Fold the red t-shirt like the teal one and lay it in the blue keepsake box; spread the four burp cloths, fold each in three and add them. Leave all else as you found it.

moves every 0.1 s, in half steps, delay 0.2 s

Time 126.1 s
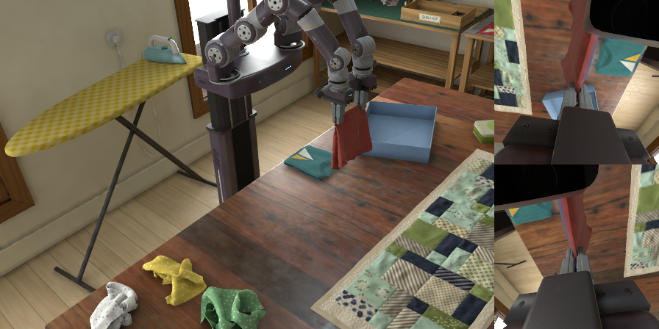C534 R566723636500600500570500428007e524616662 L591721659500600500430500571008e567617705

B500575500
B500575500
B500573500
B499572500
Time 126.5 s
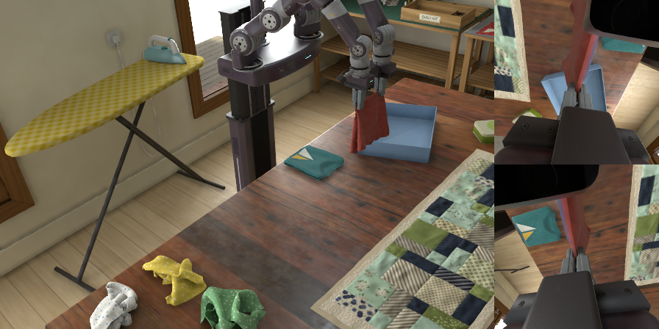C534 R589723659500600500570500428007e547616685 L613721682500600500430500571008e589617728

B499569500
B500567499
B500563499
B500559500
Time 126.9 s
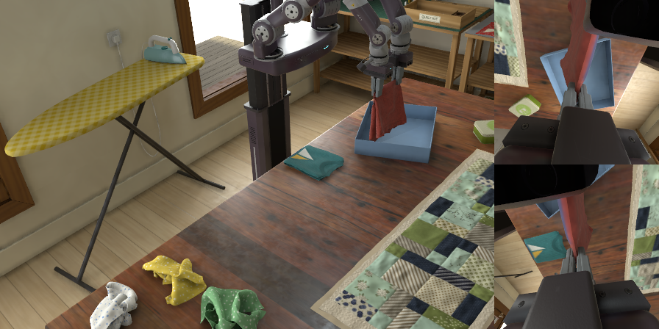C534 R609723681500600500570500428007e567616707 L634721704500600500430500571008e609617750

B500555500
B500551500
B499545500
B499541500
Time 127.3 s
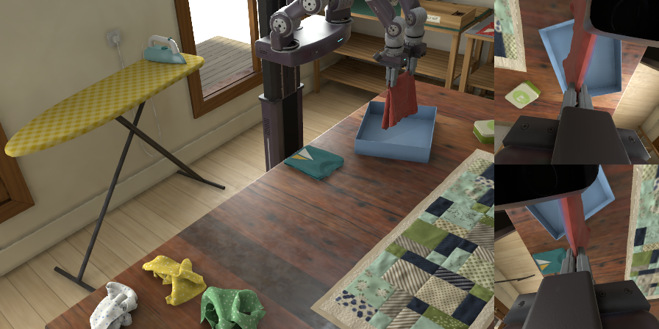C534 R626723698500600500570500428007e583616724 L651721721500600500430500572008e626617767

B500536500
B500531500
B500525500
B500519500
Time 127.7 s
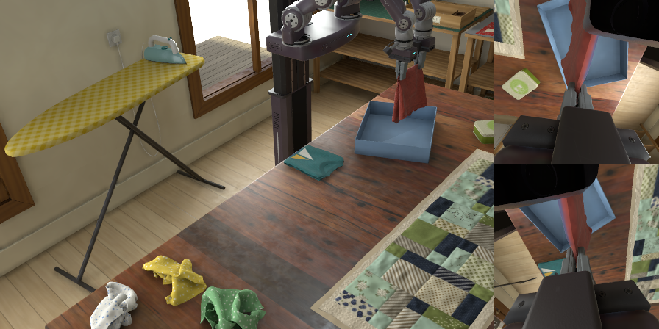C534 R638723711500600500570500428007e594616735 L662721733500600500430500572008e636617778

B500513500
B500507500
hold
hold
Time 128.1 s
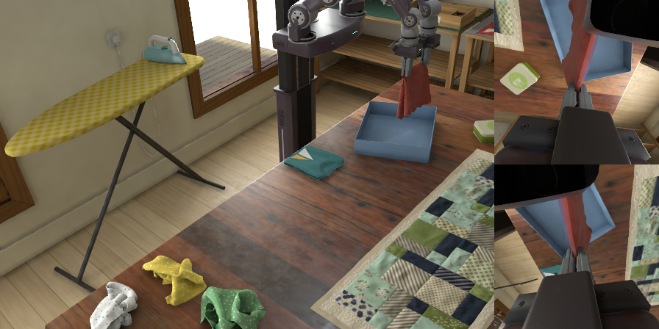C534 R643723716500600500570500428007e598616739 L668721739500600500430500572008e641617782

hold
hold
hold
hold
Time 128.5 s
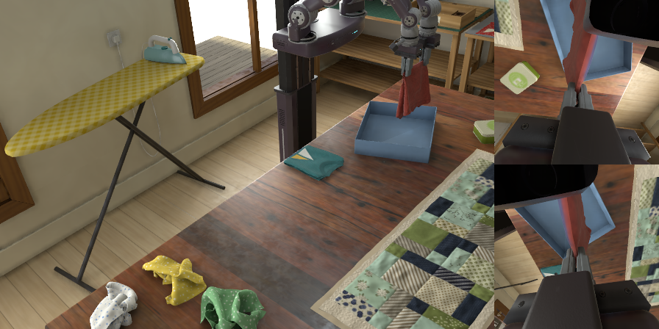C534 R642723715500600500570500428007e598616739 L667721738500600500430500572008e641617782

hold
hold
hold
hold
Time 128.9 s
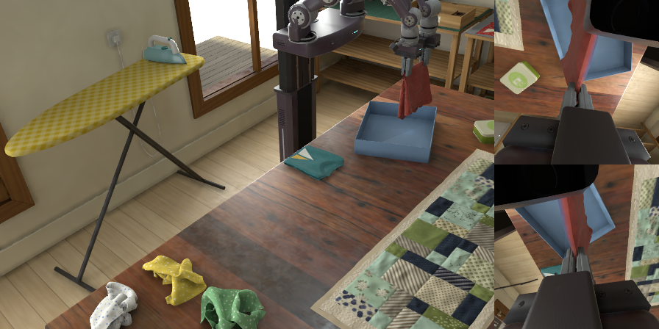C534 R643723716500600500570500428007e598616739 L667721738500600500430500572008e641617782

hold
hold
hold
hold
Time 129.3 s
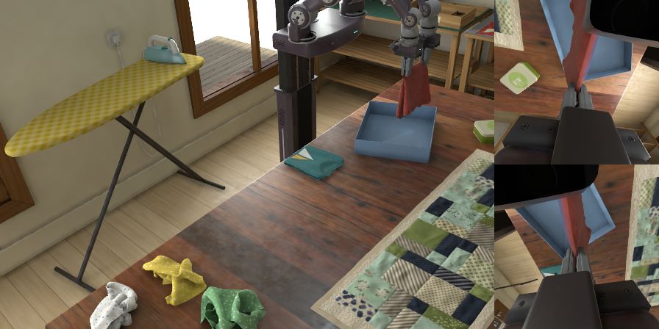C534 R643723716500600500570500428007e598616739 L667721738500600500430500572008e641617782

hold
R488498516500494500500 L481498522500494500500
R475498533500486500500 L462498541500486500500
R470498540500482500500 L451498553500484500500
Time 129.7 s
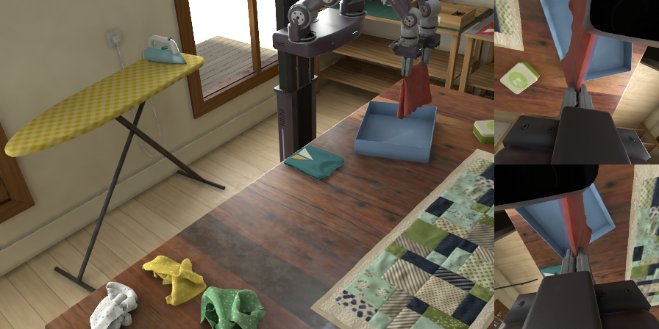C534 R642723716500600500570500429007e598616740 L667721739500600500430500571008e640616783

R468498541500482500500 L451498553500484500500
R470498540500484500500 L455498551500482500500
R471500539501484502500 L456500548501482502500
R473500538501484502500 L454500549501484502500
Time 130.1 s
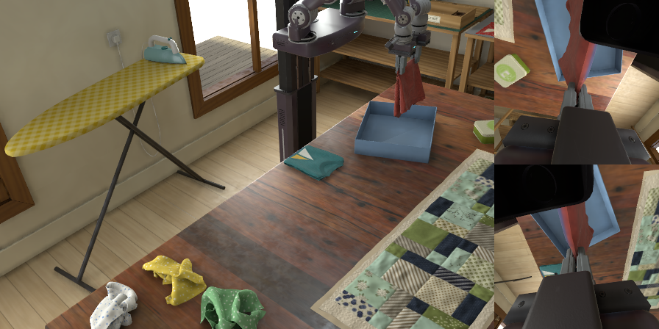C534 R636723724500600500578500438007e595611744 L658721749501600500422501563008e635610787

R472498536500484500500 L454498549501484502500
R471498539500482500500 L455498551501484502500
R470500540501482502500 L455498551500484500500
R471498539501484502500 L453498552500484500500
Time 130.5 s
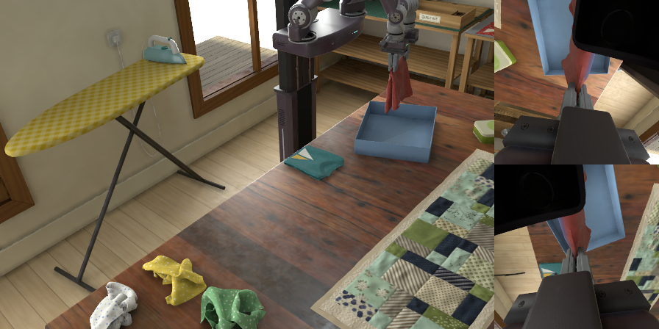C534 R631723731500600500585500447007e593608748 L648722759500600500415500552008e631605792

R471498537500484500500 L454498549501482502500
R471500537500482500500 L454500549501482502500
R472500536500484500500 L457500546501484502500
R482498523500490500500 L472498530
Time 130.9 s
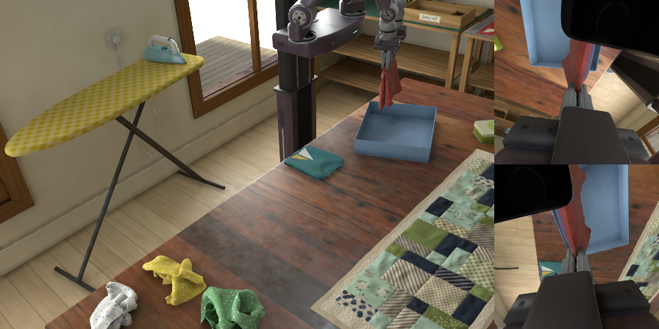C534 R625723739500600499591500458007e591605752 L639722769500600500409500542008e627601796

R493498510 L488498512
hold
L500500500
hold
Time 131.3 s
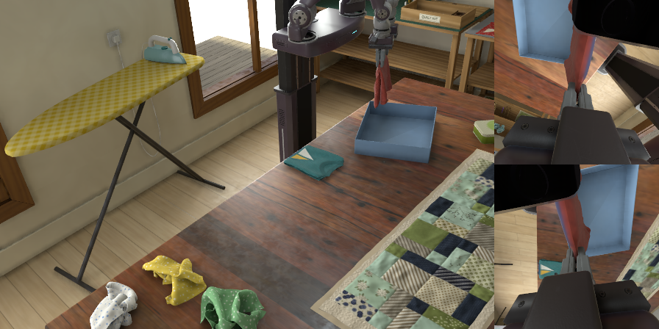C534 R622723743500600499593500463007e590604754 L634722774500600500407500537008e625600797

hold
hold
R495498504 L498500501
hold
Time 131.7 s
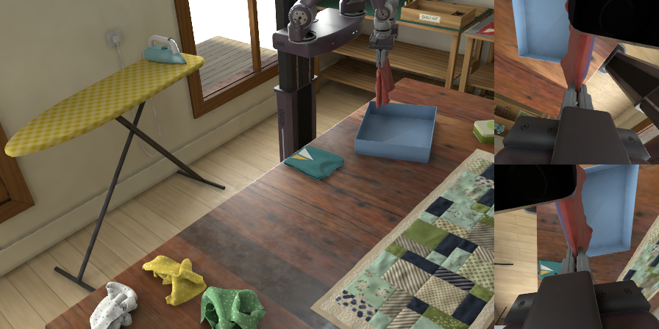C534 R622723743500600500593500463007e590604753 L634722774499600500407499537008e625600797

hold
hold
L498498501499498498500
R498498501
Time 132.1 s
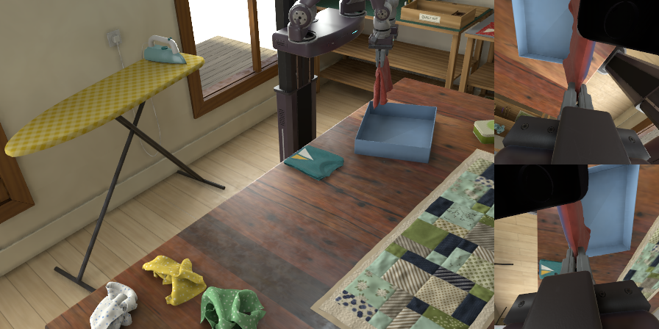C534 R622723743500600500593500463007e590604754 L634722774499600500407499537008e625600797

R498498501500498500500
hold
hold
hold
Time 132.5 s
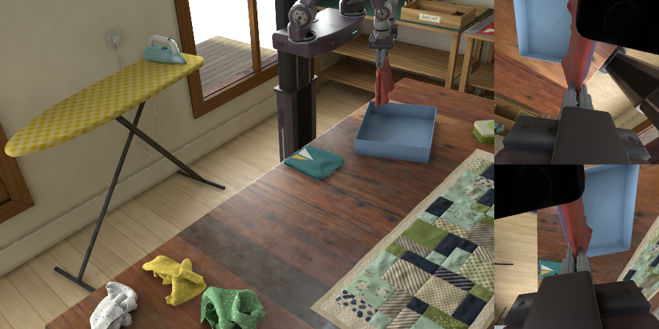C534 R622723743500600500593500464007e590604754 L634722774500600500407500536008e625600797

hold
hold
hold
hold
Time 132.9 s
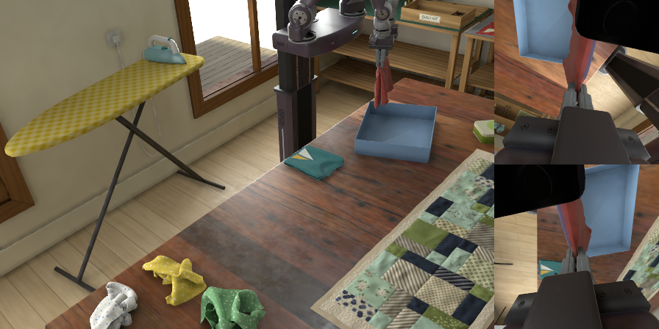C534 R622723743500600500593500464007e590604754 L634722774500600500407500536008e625600797

hold
hold
hold
hold
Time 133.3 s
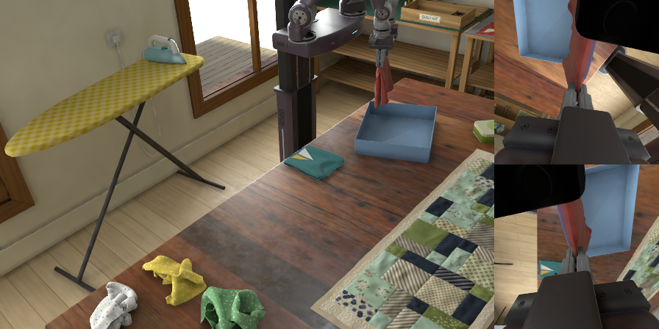C534 R622723743500600500593500464007e590604754 L634722774500600500407500536008e625600797

hold
hold
hold
R498506501e500510500 L499506503e500510504
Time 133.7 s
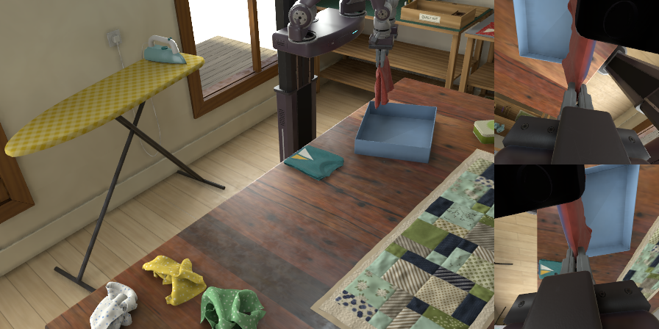C534 R622723743500600500593500464007e590604754 L634722774500600500407500536008e625600797

R498522501e500524500 L499522503e500526504
R496538502e500540500 L498536501e499540503
R498548501e504548498 L498548501e501550497
R498554501e507552497 L498554501e505554491
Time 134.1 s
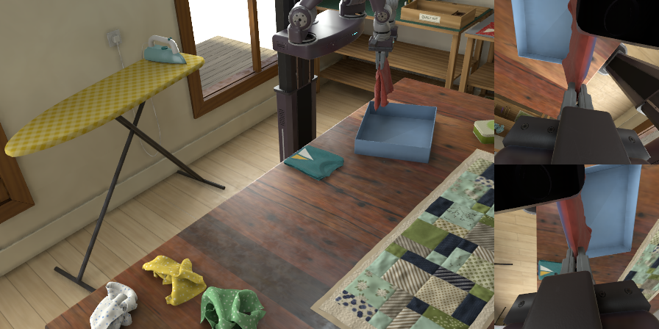C534 R622728743500600500593500464007e590608753 L634727774500600500407500536008e625605797

R500550500e505550498 L498552501e503550492
R499544503e500546500 L499546503e501546497
R497540503e498544501 L497540503e499544503
R497542503e500544500 L497540503e499544503
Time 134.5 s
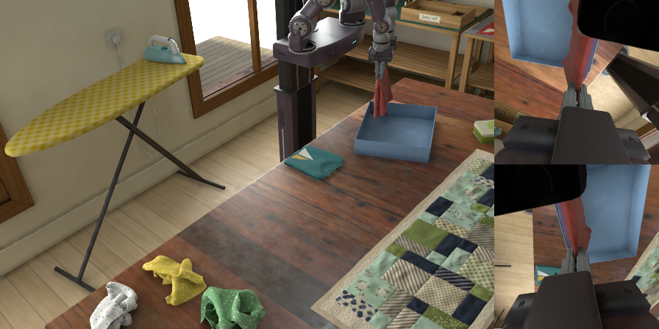C534 R622739743500600500593500464007e591619753 L634738774500600500407500536008e625615796

R498540501e499544498 L498540501e501544502
R498532501e494538501 L498534501e499538507
R498518501e490526502 L498518501e496524511
hold
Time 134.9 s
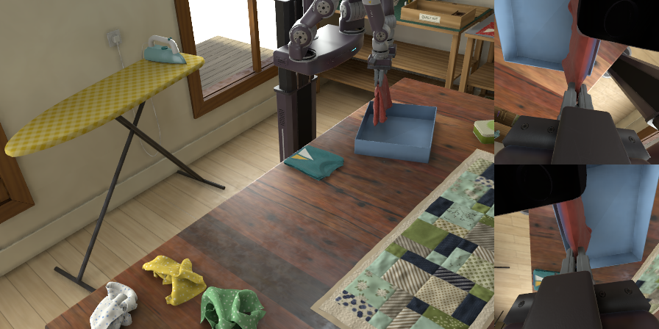C534 R622747743500600500593500464007e591628753 L634746774500600500407500536008e625624796

hold
hold
hold
hold
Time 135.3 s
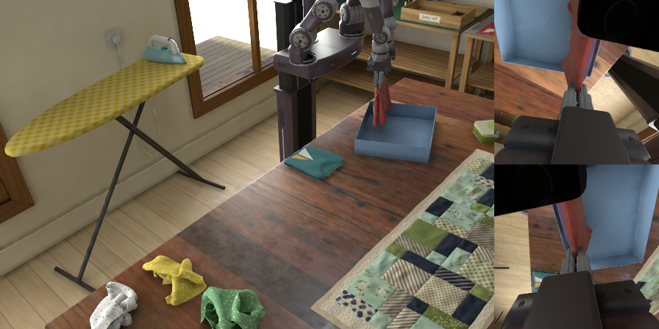C534 R622748743500600500593500464007e590629754 L634747774500600500407500536008e625625797

hold
hold
hold
R494506501509500511500 L495506502511500510500
R491514500520500520500 L490516502520500520500
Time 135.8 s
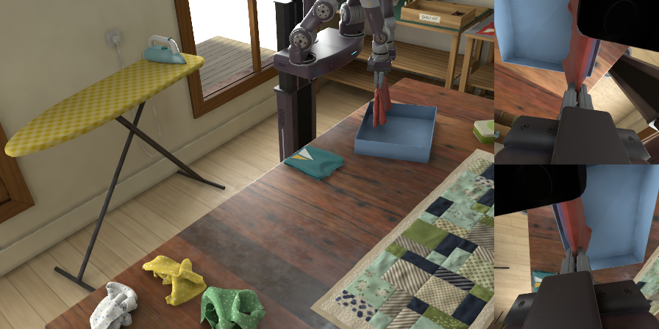C534 R622748743500600500593500464007e590629754 L634747774500600500407500536008e625625797

R493520499524500524500 L491520500524500524500
R494520501523500522500 L492520501521500523500
R498520501518498516500 L496520502516500517500
R503522501511500510500 L502522504509500511500
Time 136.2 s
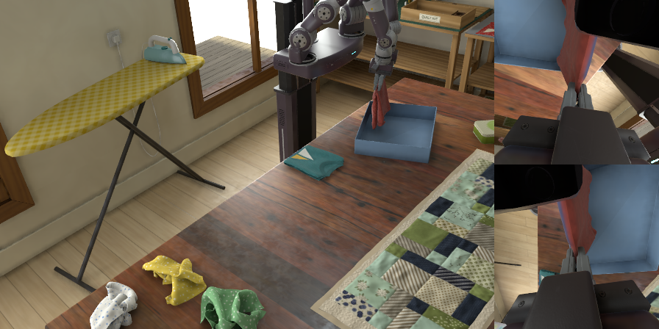C534 R621751743486598513592517465007e596635748 L633750774487598513408483535008e630631790

R510524498508500507500 L509524500506500508500
R515524495505500506500 L516526497508500507500
R521524493505500506500 L521526493507500506500
R522524490505500506500 L522524490505500506500
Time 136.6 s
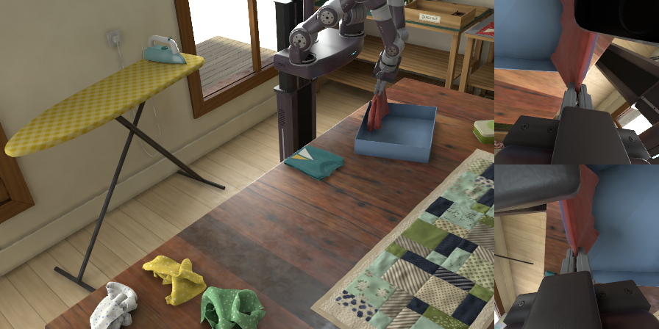C534 R622756743479595521590527467007e601643744 L634755774478595520410472533008e635638785

R522522490 L523522492
R525520491 L525522491
R526518490 L527520492
R530518489 L530518489
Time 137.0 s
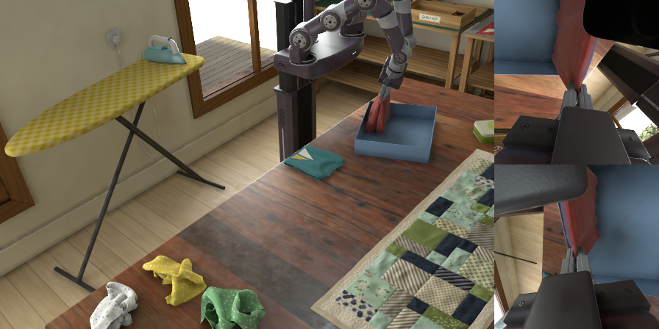C534 R627761741475594524589532467007e605648742 L639760772474594524411468532008e639643782

R534518487 L534518487
R534516487 L534516487
R521508493 L521510493
hold
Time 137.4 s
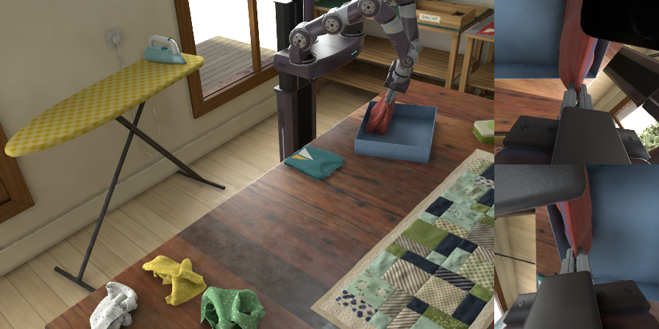C534 R634766738475594524589532467007e610657741 L646764769474594524411468532008e645649780

R498498501
hold
hold
R498498501
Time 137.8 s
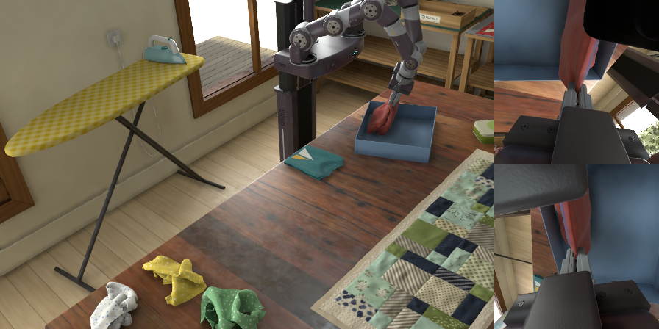C534 R636767737475594523589531467007e610658740 L648765768475594523411468532008e646650780

hold
hold
R513504494 L514504496499500498500
R528512490499500498500 L528512490498500496500
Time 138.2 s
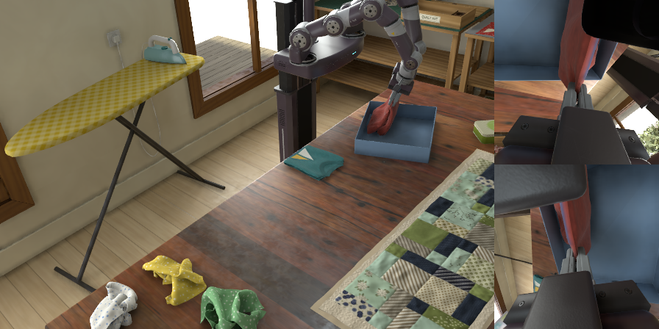C534 R636767737475594523589531467007e610658740 L648765768475594523411468532008e646650780

R535518486498500496500 L535518486498500496500
R535518486497500497500 L535520486497500497500
R532518488496500495500 L534520487496500495500
R530520489496500495500 L532520488496500495500
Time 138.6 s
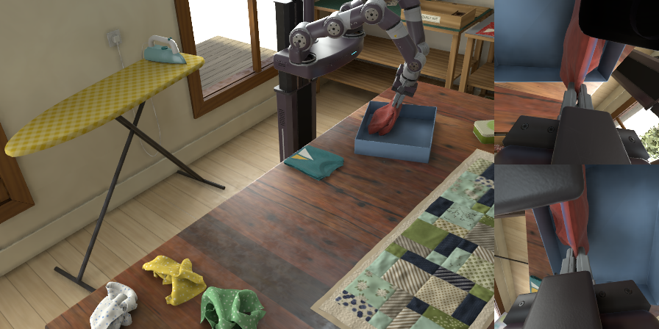C534 R641769735477594523589530467007e612662740 L653768766476594523410470533008e648653780

R530520489496500495500 L528520490496500495500
R527522488496500495500 L528522490496500495500
R527524488496500495500 L530524489495500494500
R530524489495500494500 L528526490495502494500
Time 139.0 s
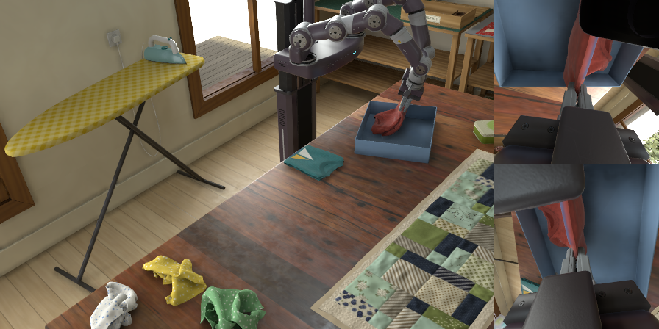C534 R649774732479596520590527466007e615671739 L661773763479596520410473534008e653659779

R528526490492500493500 L526526490494502492500
R526528490492500493500 L526526490492500493500
R526528489492500493500 L525528491492498493500
R524528489494500492500 L525530491494500492500
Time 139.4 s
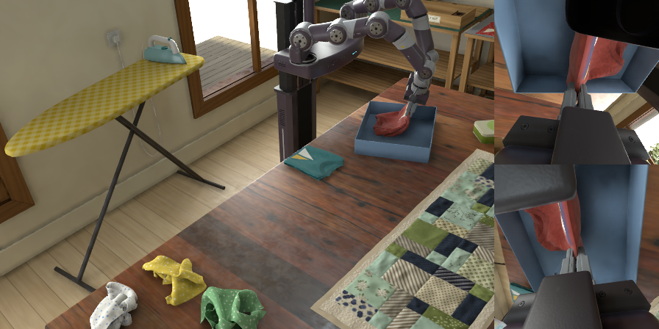C534 R655780730483597516591521465007e617678740 L667779761483597516409479535008e655664778

R524530489494500492500 L524532489494500492500
R524532489492500493500 L524530489492500493500
R525532491491500491500 L523532492491500491500
R523532492491500491500 L523532492491500491500
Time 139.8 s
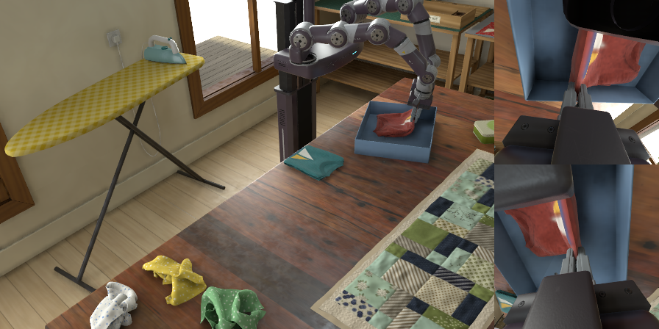C534 R661787727488599512592515464007e618686740 L673786758488599512408485536008e658670778

R523534492491500489500 L523534492491500489500
R522534490491500489500 L523532492491500489500
R520534491491500489500 L521534493491500489500
R518532492491500491500 L518532492491500491500
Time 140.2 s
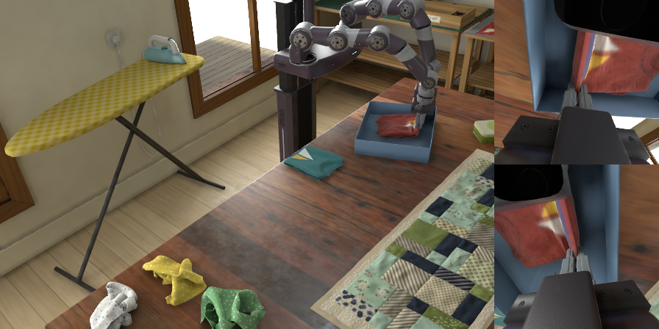C534 R666794726495600505593507463007e619693741 L678793757495600505407493536008e660675778

R511520495493498494500 L509520496493500494500
L504506498
R498500501499500498500
hold
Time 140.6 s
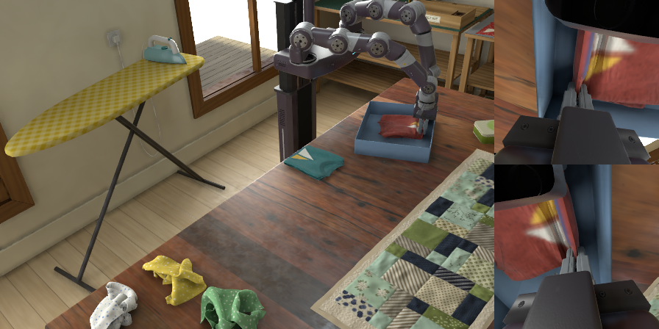C534 R670800724499600501593501464007e619698742 L681799755499600501407499537008e661679778

hold
hold
hold
hold
hold
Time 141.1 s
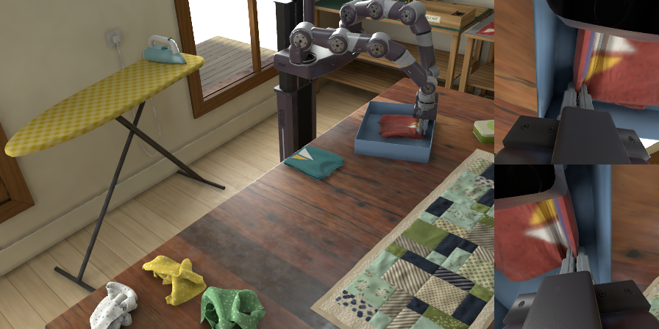C534 R670800724499600501593501464007e619698742 L682799755499600500407499537008e661679778

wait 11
R498500501499500498505 L498498501500500500504
hold
R498498501
hold
R496496500500500500512 L498498501500500500512
hold
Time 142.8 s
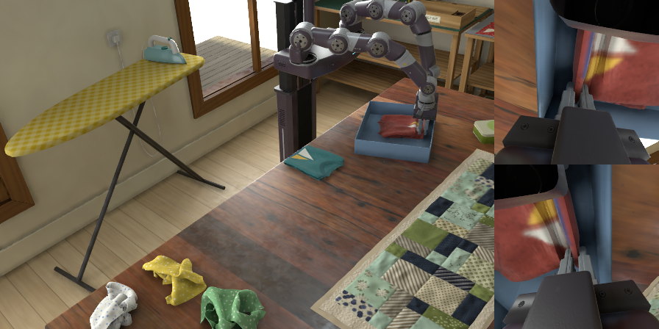C534 R670800724500600500593500464012e619698742 L682799755499600500407499537012e661679778

L498496501
R498498501
hold
hold
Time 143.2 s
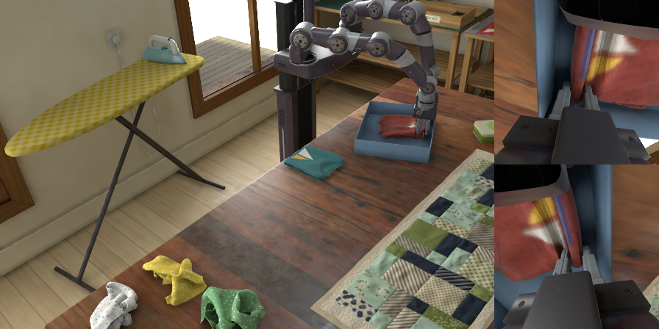C534 R670800724500600500593500464024e619697742 L682799755499600500407499537024e661679778

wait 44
R500498500 L500498500
R504496498 L505498498
R507496497 L509498496
R511496495 L509496496
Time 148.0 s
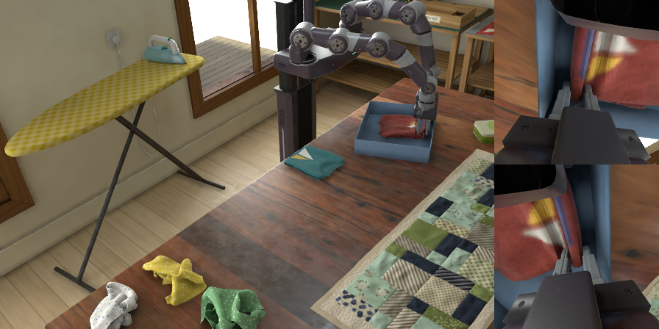C534 R670800724500600500593501464024e619698742 L682799755499600500407499537024e661679778

R507494497 L507492497
R502486499 L504486498
R498474501 L500476500
R496464502 L496466502
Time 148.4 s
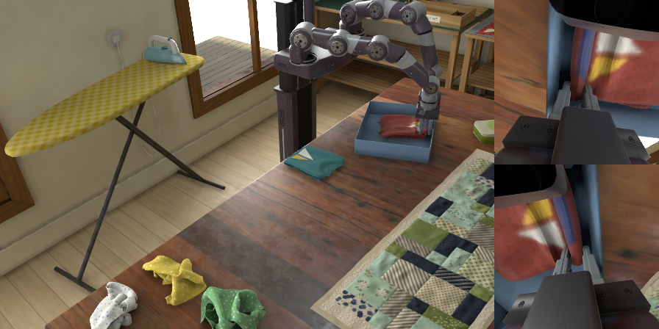C534 R672799723500600500593500464024e619700742 L684797754499600500407499537024e662679778

R493456503500500500503 L495456502500500500503
R488448503 L490448502
R485440505500500500503 L486440504
R481432506 L483432506502500499503
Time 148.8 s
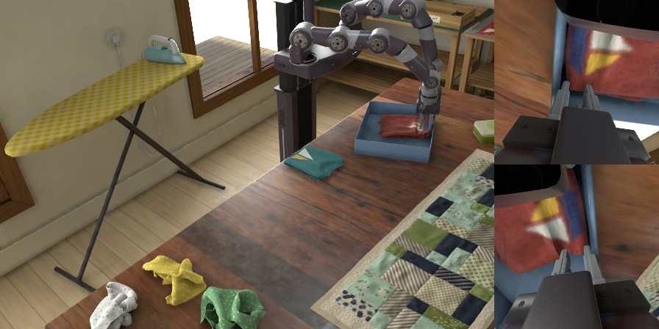C534 R672792723500600500593500464027e619693742 L684790754499600500407499537027e661674779

R482440508 L484440507
R487466506 L489466505
hold
hold
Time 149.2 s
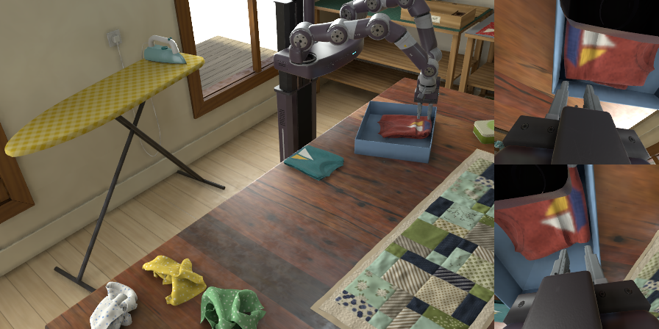C534 R669779725500600500593500464030e618677742 L681778756500600500407500537030e657661782

hold
hold
hold
L496496500
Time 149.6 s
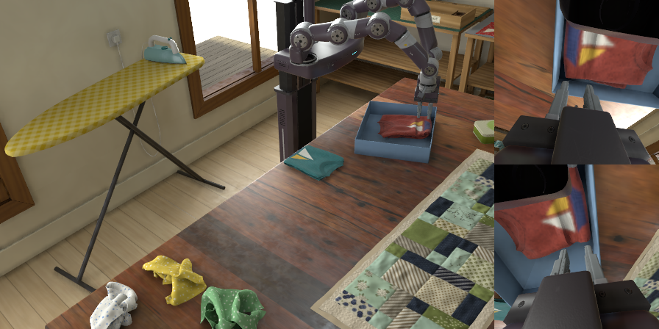C534 R669779724500600500593500464030e618677742 L681778755499600501407499537030e657661782

hold
hold
hold
R473498508500500500494 L499508498500500500494
R448500517500500500489 L498516495500500500489
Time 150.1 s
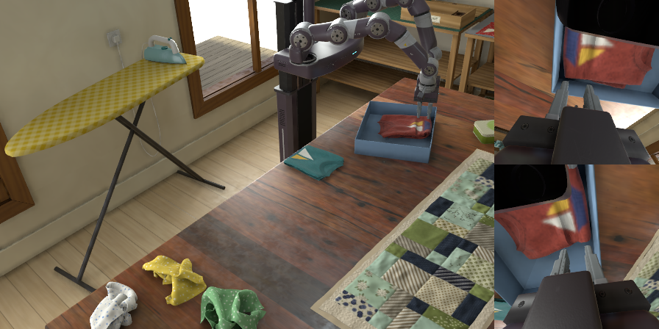C534 R669779724500600500593500464030e618677742 L681778755500600501407499537030e657661781

R437502522 L497520493
R437506522500500500495 L497522493499500498495
R437508522 L497522493
R438512523 L497524493
